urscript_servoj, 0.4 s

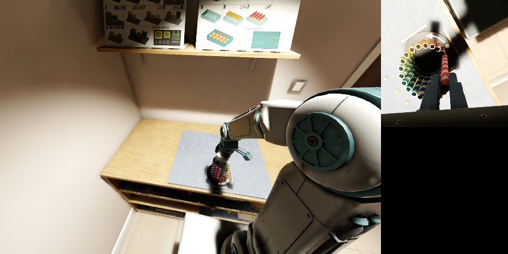R joints -14 4 1 134 -1 41 -50, 379 82 997, 1 -1 -100, -91 42 -1, 12. Torso joints 530. Base. Camera 6 167 1549, 73 15 -66, 20 -98 0
servoj([-0.2420, 0.0781, 0.0139, 2.3371, -0.0127, 0.7224, -0.8740])
rq_move(227)
set_torso([0.530])
set_base([0.000, 0.000, 0.0000])

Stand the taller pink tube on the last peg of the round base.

servoj([-0.2414, 0.1099, 0.0144, 2.3482, -0.0146, 0.6790, -0.8729])
rq_move(233)
set_base([0.000, 0.000, -0.0005])
